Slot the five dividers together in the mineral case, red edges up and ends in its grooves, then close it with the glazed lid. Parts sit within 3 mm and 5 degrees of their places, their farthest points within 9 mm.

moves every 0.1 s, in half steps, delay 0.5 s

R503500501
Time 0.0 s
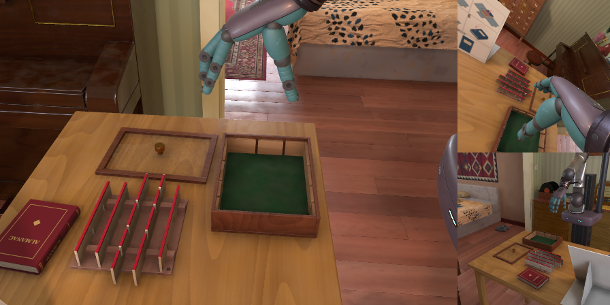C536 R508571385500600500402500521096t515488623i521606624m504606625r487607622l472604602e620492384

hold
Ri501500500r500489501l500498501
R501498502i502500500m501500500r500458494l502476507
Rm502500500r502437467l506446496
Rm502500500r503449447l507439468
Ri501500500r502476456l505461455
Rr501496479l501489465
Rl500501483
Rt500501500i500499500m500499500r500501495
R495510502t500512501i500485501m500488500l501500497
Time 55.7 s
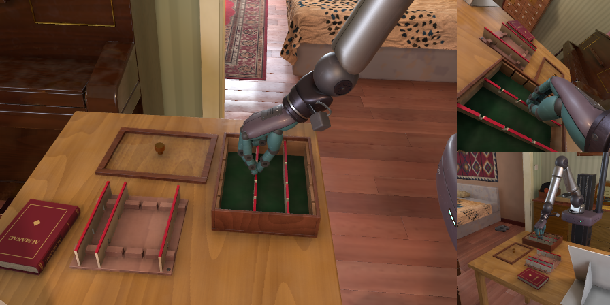C536 R516633423494600500401494509000t515543623i524551625m506551624r490542558l478541552e579503411

R391496406i500501500r500500502l500500502
R394498409r500500502
R408500420
R425502435r500499501l500499501
R448504455
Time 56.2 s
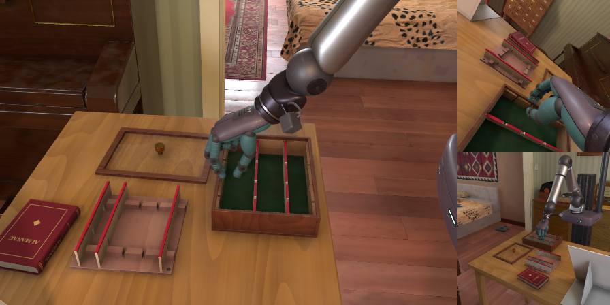C536 R500628410494600500401494509013t515533624i523560625m507561625r490541563l479540557e577502403

R466506471
R483508486
hold
R500504500
hold
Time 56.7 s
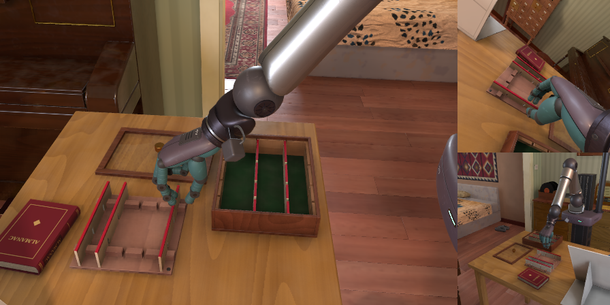C536 R480628393495600500400495508013t515533624i524561625m507561625r490540566l478539559e564507390

hold
hold
hold
hold
R503498503
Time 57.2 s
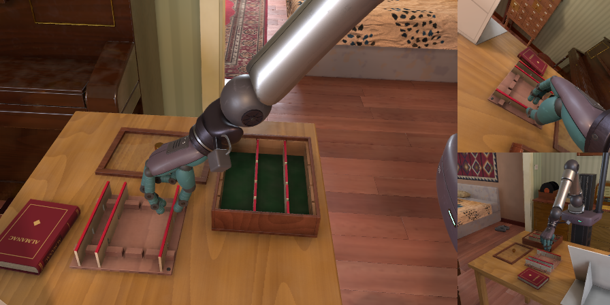C536 R477629390495600500400495508013t515533624i524561625m507561625r490540566l478539559e561509386

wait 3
R502506499
R501514497
R501524497
R500532500
R501534502
R503534501
R502524499
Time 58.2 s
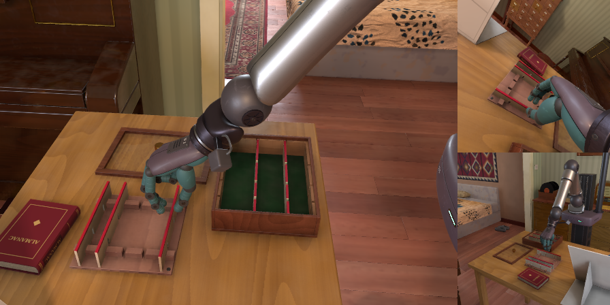C536 R477630390495600500400495508013t515533624i524561625m507561625r490540566l478539559e561509386

R503516501t500505500i500495500m500495500
hold
R503500501i500494500
Rt500504500i500494500m500495500
Rt500504500i500494500m500495500
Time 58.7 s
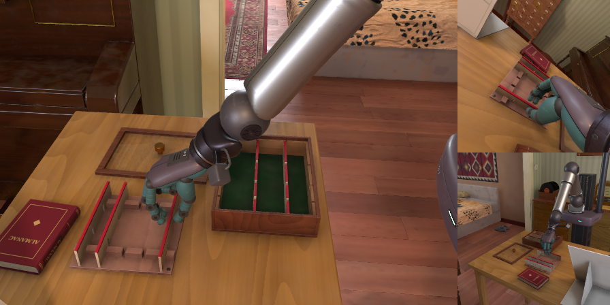C536 R477636390495600500400495508013t515533624i524561625m507561625r490540566l478539559e556513384

Rt500503500i500498499m500495500
Rt500504498i499497498m499499499
Rt501511496i498495498m499497498r500500498l501501498
Rt501516493i498492497m499495496r500500497
Rt502516494i498491497m499493496l501501497
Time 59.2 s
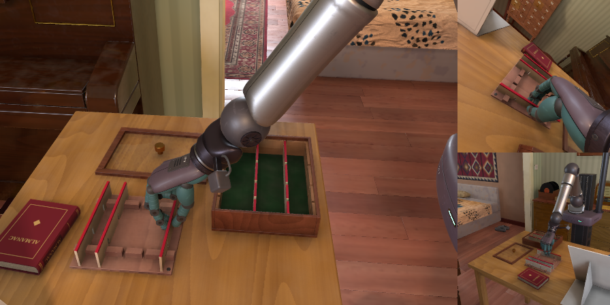C536 R477638390495600500400495508003t515538624i524555626m507556625r490540566l478539559e555514383

Rr500500497
R503488501r500500497l500500498
R503468501r500500497l500500498
R503446503r500500497l500500498
R503428503
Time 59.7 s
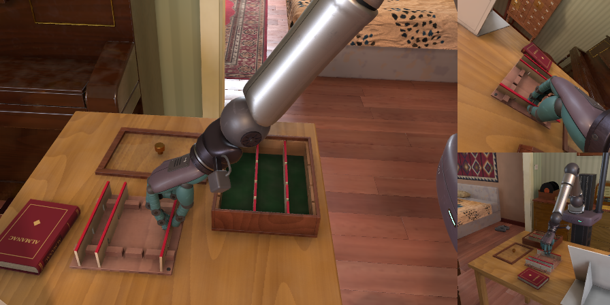C536 R477638390495600500400495508000t515539624i524554626m506554625r490540564l479540558e555514383

R509428505500494500500r500501497l500501498
R518440505500484500500
R528458509499472498500
R538474512500462500500i498491496r499501499l500501498
R541482515500458500500
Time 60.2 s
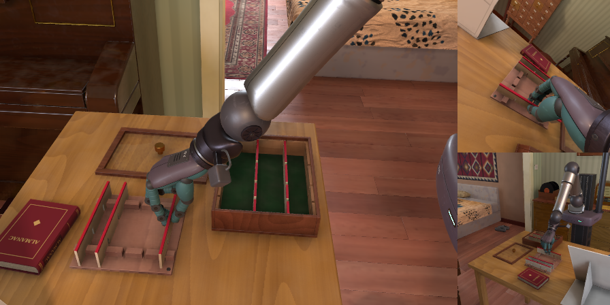C536 R477634390495600500400495508000t515539624i524553626m506554625r491540560l479540555e558512384

R546488515498454501500
R548492516498450501500t501515495r500501499
R551494517497446503500e565568681
R556494519497440503500e573594682
R563496520496434502500
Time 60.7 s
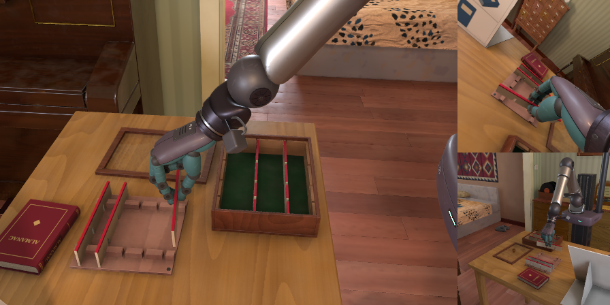C536 R481623391496600499400496495000t515539624i524553626m506554625r490541557l478541552e568506400

R567494523496428502500
R570494524496426502500
R571496521496426502500
R571498521498426501500
R572500519498426501500
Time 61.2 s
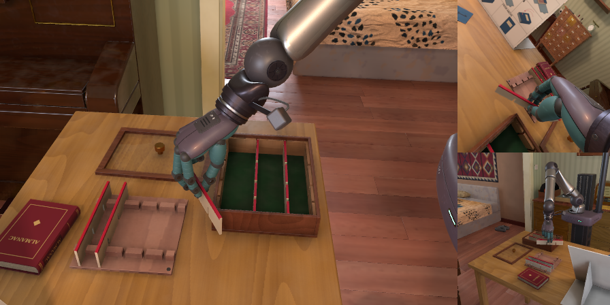C536 R491622394496600498409495459000t515539624i524553625m506554625r490542556l478542551e580515435

R572500519497426499500
R566502515497432499500
R556504513497440499500
R541506508499456498500
R528506505499470498500
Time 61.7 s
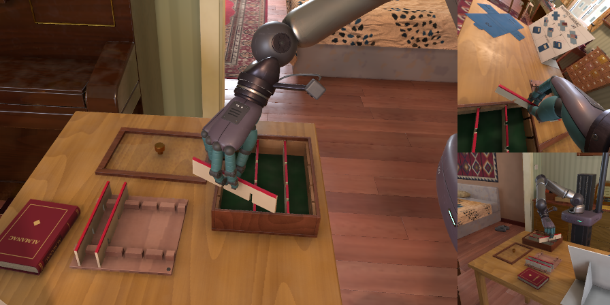C536 R505621399496600495442494419000t515539624i524553625m506554625r490542556l478542551e595542462

R516506502
R508506499
R504506498499498498500
hold
R501504497
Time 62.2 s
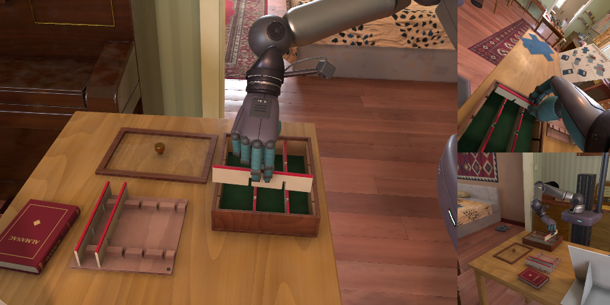C536 R518621403498600493484492402000t515539624i524553625m506554625r490542556l478542551e599555468

hold
R502502499
hold
R502500499
hold
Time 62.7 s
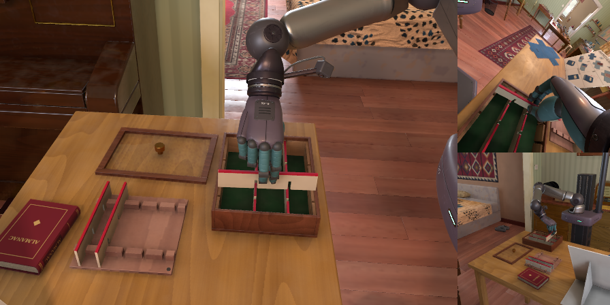C536 R520623403500600492491492401000t515539624i524553625m506554625r490542556l478542551e598557468

hold
hold
hold
R501498497
R500500496
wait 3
R502504499503504503500e505502502
R502510499507508506500
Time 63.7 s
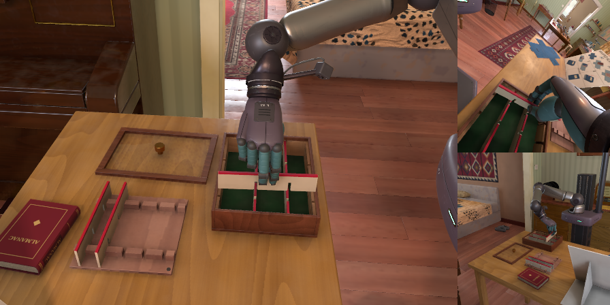C536 R520623403500600492491492401000t515539624i524553625m506554625r490542556l478542551e598557468

R502514499507508506500
R502514499504504505500
R502512499
R504508498t502516494i497491497r500501500
R506506499
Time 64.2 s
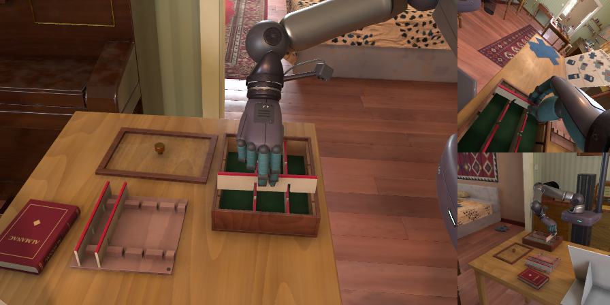C536 R519624403499600493490493401000t515539624i524553625m506554625r490542556l478542551e598557468

R506504499499500498500
R504504498500500496500
R502506499499500494500
R499510498499500494500
R497510499
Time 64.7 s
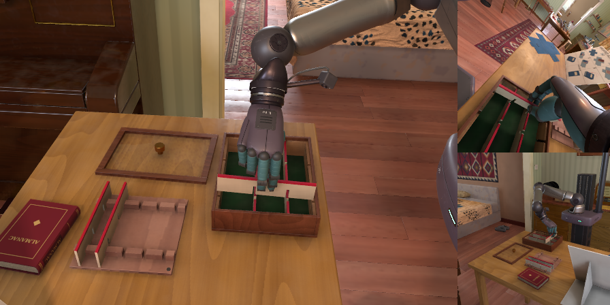C536 R519627403497600495488495401000t515539624i523553626m506554625r490543556l478542551e599557468

R497510499
R499510498
hold
hold
hold
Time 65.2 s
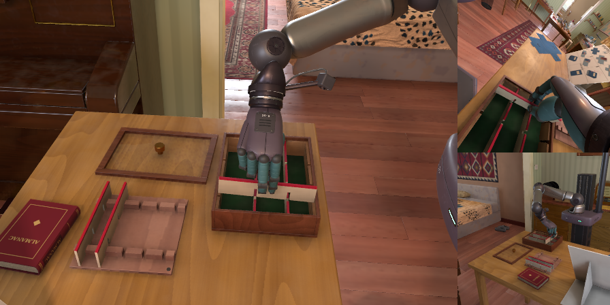C536 R520628403500600495487495401000t514539624i523553626m506554625r490543556l478542551e598557468

hold
hold
R503500501
R503500503498500501500
hold
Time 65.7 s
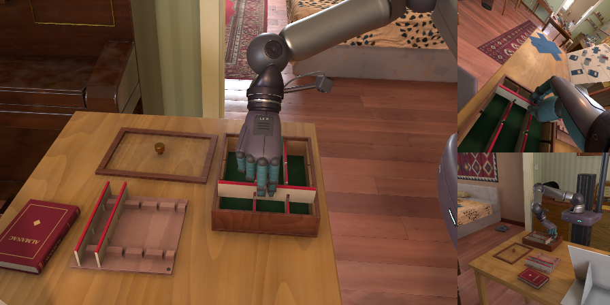C536 R520630403501600495487495401000t514539624i523553626m506554625r490543556l478542551e597558468

R502502499498500501500
R502506499498500501500
R502512499
R502516499
R502516499
R501516497
R499516498
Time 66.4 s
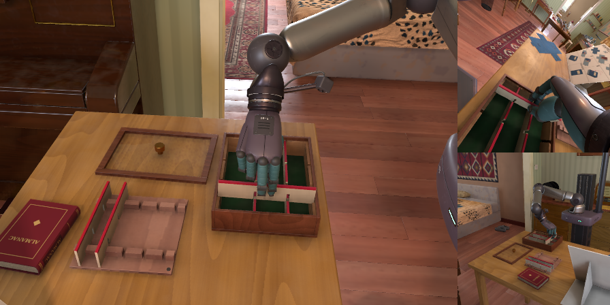C536 R520630403500600494487494401000t514540624i523553626m506554625r490543556l478542551e597559469

R502518499
R502518499
R502518499
R502518499
R502518499
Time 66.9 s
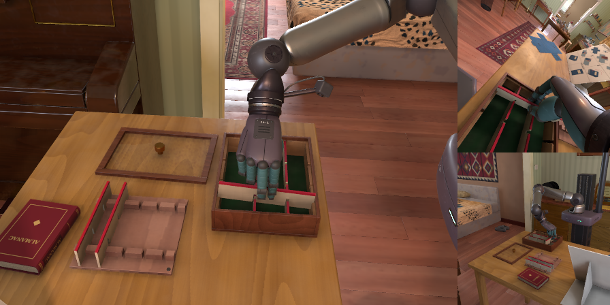C536 R520632403500600493487493401000t514540624i523553626m506554625r490543556l478542551e597560469

R502518499
R502518499
R502518499
R502518499
R502518499
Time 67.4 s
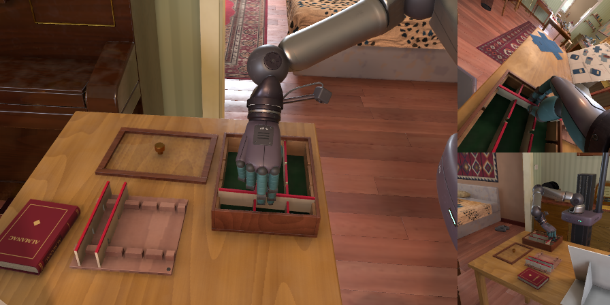C536 R520635403500600493487493401000t514540624i523553626m506554625r490543556l478542551e597562469

hold
hold
Rm500494498
hold
hold
